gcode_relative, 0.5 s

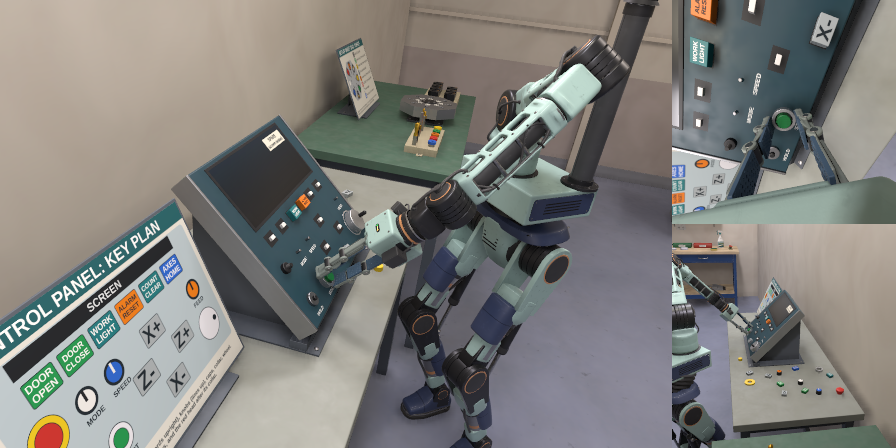R 597 181 905, 54 -45 -71, -80 -2 -60, 38. Base. Camera 991 962 1480, -39 -79 -47, -91 40 9

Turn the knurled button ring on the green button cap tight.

G91 G1 X1.0 Y-0.2 Z0.9 A0.8 B-0.7 C-1.1 S50.8
